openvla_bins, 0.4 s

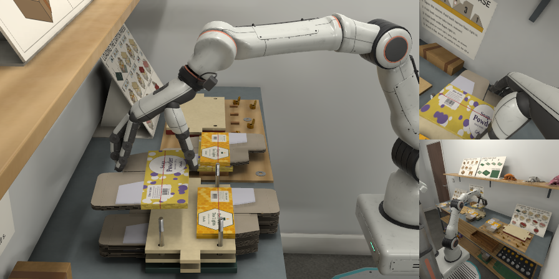R -120 52 1283, -1 95 32, -100 -1 -1, 136, tips 22 -16 175, 30 146 178, 6 147 178, -18 147 173, -40 141 149. Base. Camera 759, 1 -91 -42

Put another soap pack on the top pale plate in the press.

120 164 150 108 109 128 237 128 129 128 127 130 127 127 128 128 129 127 128 128 128 128 128 128 128
